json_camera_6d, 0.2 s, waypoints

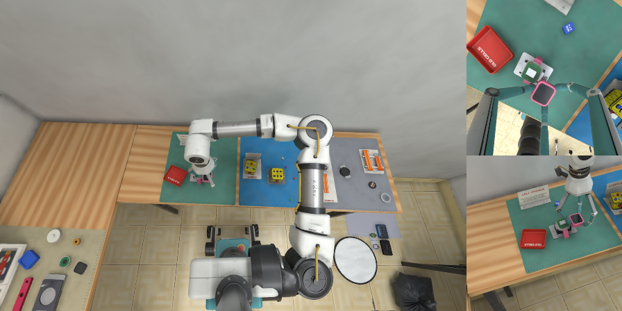R -115 97 879, 0 39 92, 100 4 -1, 46, tips 0 -28 199, 27 16 199, -25 15 199. Camera 908, 0 -40 -92
{"arm": {"position": [-0.115, 0.097, 0.879], "rotation": [0.042, -0.918, 0.393, 0.999, 0.040, -0.013], "gripper": 0.046, "thumb": [0.000, -0.028, 0.199], "index": [0.027, 0.016, 0.199], "middle": [-0.025, 0.015, 0.199]}}

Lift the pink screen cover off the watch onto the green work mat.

{"arm": {"position": [-0.074, 0.128, 0.894], "rotation": [0.037, -0.915, 0.401, 0.999, 0.034, -0.014], "gripper": 0.031, "thumb": [0.000, -0.011, 0.194], "index": [0.003, 0.001, 0.191], "middle": [-0.001, 0.001, 0.191]}}
